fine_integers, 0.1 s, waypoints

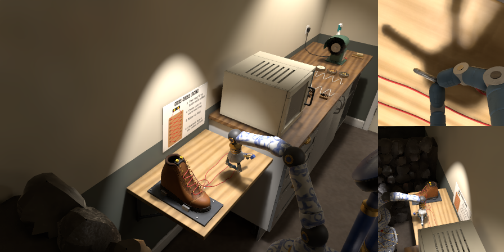R 529 -273 845, -7 -21 -98, 28 93 -22, 61, tips 0 -98 135, 8 -1 131, -9 0 131. Base. Camera 121 1125 2038, 38 -75 -54, -87 -48 5
52861,-27285,84508,-4559,-30535,3363,6083,0,-9802,13497,817,-51,13086,-904,23,13072,0,0,0

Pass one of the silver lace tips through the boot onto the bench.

53432,-26234,85548,-7294,-30517,2914,4533,0,-9748,13508,210,-59,12771,-196,-71,12649,-10,32,-1
